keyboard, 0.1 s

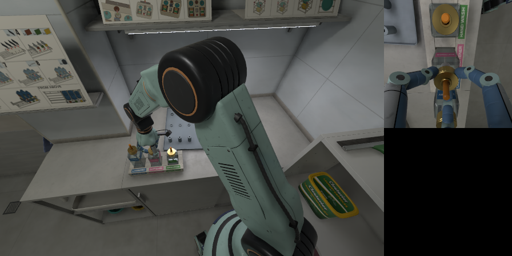R -189 588 363, -1 100 -5, -40 -5 -91, 32, tips 0 -26 145, 19 10 146, -22 12 145. Base. Camera 1561, 0 76 65, 100 0 0

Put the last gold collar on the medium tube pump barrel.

> a1 f1 e12 l1 x15
